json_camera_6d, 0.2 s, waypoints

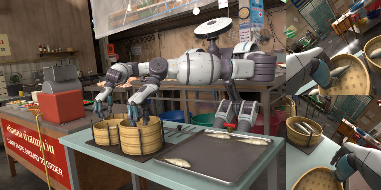R -222 120 1364, 12 98 15, -70 19 -69, 19, tips 22 38 153, 30 77 155, 5 77 154. L -11 123 937, 8 99 8, 69 -11 72, 20, tips 22 -30 153, 23 -86 155, 9 -55 84. Base. Camera 379, -11 -98 -15
{"right": {"position": [-0.222, 0.120, 1.364], "rotation": [0.703, 0.026, -0.710, -0.701, 0.189, -0.687], "gripper": 0.019, "thumb": [0.022, 0.038, 0.153], "index": [0.030, 0.077, 0.155], "middle": [0.005, 0.077, 0.154]}, "left": {"position": [-0.011, 0.123, 0.937], "rotation": [-0.720, -0.001, 0.694, 0.689, -0.115, 0.715], "gripper": 0.020, "thumb": [0.022, -0.030, 0.153], "index": [0.023, -0.086, 0.155], "middle": [0.009, -0.055, 0.084]}, "base": [0.000, 0.000, 0.000]}

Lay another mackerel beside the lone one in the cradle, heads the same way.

{"right": {"position": [-0.222, 0.120, 1.364], "rotation": [0.703, 0.026, -0.710, -0.701, 0.189, -0.687], "gripper": 0.019, "thumb": [0.021, 0.038, 0.153], "index": [0.030, 0.077, 0.155], "middle": [0.005, 0.078, 0.154]}, "left": {"position": [-0.011, 0.119, 0.936], "rotation": [-0.720, -0.001, 0.694, 0.689, -0.115, 0.715], "gripper": 0.021, "thumb": [0.022, -0.030, 0.153], "index": [0.023, -0.086, 0.155], "middle": [0.008, -0.055, 0.091]}, "base": [0.000, 0.000, 0.000]}
